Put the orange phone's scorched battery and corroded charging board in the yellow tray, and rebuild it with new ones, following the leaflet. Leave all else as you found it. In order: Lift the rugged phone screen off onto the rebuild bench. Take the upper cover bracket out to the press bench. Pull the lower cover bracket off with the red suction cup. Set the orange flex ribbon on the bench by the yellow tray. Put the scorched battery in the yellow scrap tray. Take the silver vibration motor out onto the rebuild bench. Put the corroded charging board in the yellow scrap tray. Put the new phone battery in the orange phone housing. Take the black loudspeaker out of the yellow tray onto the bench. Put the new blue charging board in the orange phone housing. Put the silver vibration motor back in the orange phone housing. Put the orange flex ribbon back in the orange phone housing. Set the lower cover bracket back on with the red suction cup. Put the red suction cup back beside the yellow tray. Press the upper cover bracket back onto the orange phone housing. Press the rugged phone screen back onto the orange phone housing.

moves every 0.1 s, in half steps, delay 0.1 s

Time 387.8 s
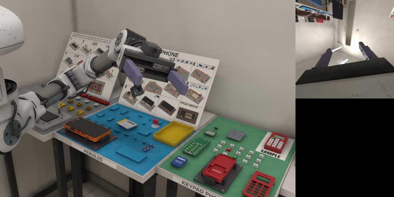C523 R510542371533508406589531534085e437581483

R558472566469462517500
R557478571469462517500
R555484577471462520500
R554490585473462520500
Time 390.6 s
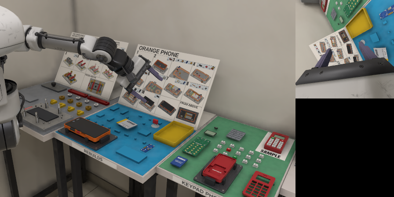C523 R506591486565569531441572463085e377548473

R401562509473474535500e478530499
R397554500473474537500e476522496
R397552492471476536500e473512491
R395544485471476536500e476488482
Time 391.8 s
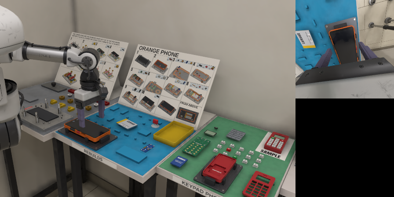C523 R453621479500600500441500419085e364555469

R500518500
hold
R500502500
hold
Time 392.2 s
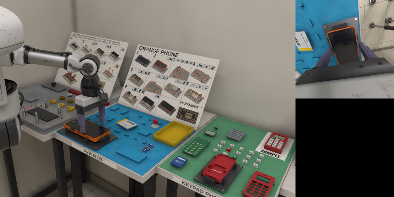C523 R453626479500600500441500419085e364557469

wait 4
R497502503
R494504507500502500500
hold
hold
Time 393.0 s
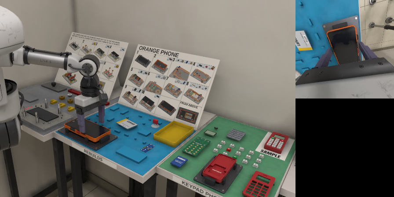C523 R453626480500600500441500419085e363557469

R498500500
hold
hold
hold
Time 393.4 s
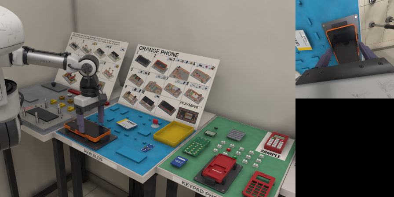C523 R452626480500600500441500420085e363558469

hold
hold
R500510500
R500520500500500500483
R500518500
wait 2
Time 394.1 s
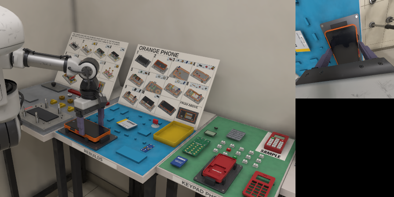C523 R452629480500600500441500420085e363559470

hold
hold
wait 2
R500490500
R502480500
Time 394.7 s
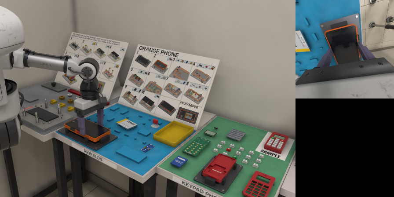C523 R452629480500600500441500420078e363559470

R503468497
R511466490e509478498
R536472470e532478512
R562484449e559480527
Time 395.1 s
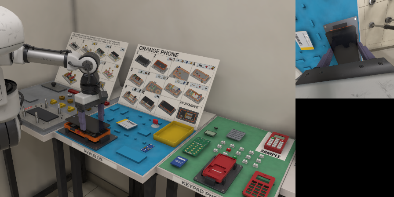C523 R454623479500600500441500419078e364557469

R580494431e578500542
R586498426e592516547
R588500425
R588500425
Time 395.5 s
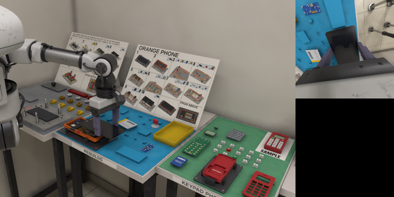C523 R471621465500600500441500420078e379556477

R588500425
R581506429e612488513
R560528447
R537550468
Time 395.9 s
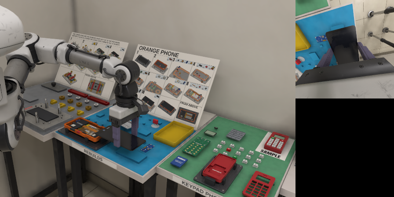C523 R488623450500600500441500420078e402555482

R517560488
R505554497
R500538500500500500500e507514504
R500522500
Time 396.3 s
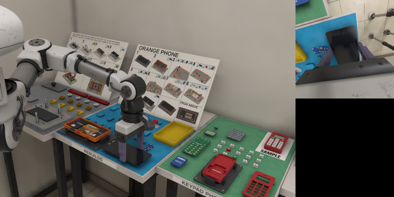C523 R491634447500600500441500420078e410559484

R500510500
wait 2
R500504500500500502510
R500504500500500502507
hold
R500504500500500500500
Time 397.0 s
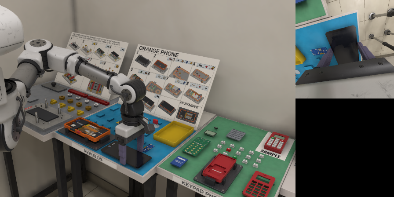C523 R491635447500600500441500420078e411560484

hold
hold
hold
hold
R500488502
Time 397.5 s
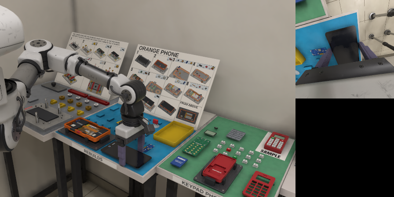C523 R491636447500600500441500420085e411560484

R498472500
R498452501
R495440503500496500500e484468490
R484444515500486500500
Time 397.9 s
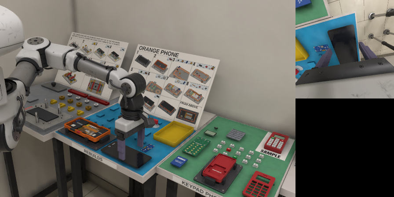C523 R491629447500600500441500419085e409558483

R469458525500474500461e454488493
R459478533500466502500e443502497
R456494537500462502500
R456500537500462500500
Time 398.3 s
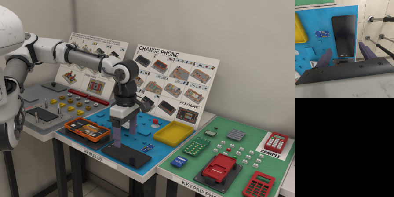C523 R485621453500600500458500409079e401555482

R454500536500462500500
R454500536500460500500
R456500539500460500500e445490481
R456500539500462500500e448486477
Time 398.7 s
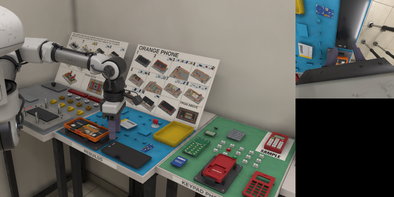C523 R475621460500600500485500401046e388555479

R454500536500462502500e449494480
R454500536500462502500e449526490
R456500539500462500500e449534490
R456502539500460500500
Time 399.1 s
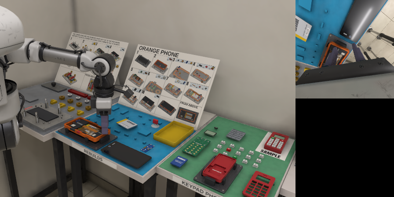C523 R466621468500600500512499401046e377555476

R456500539500460500500
R456500537500462500500
R456500537500462500500
R454500538500462502500
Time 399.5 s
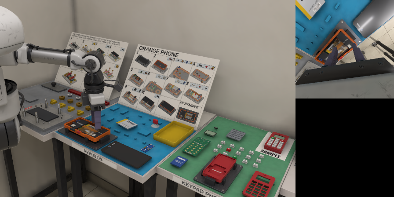C523 R456621476501600500539499408046e367558472

R454500538500462502500e463490473
R456500537500462500500
R456500537502460500500
R456502537500462500500
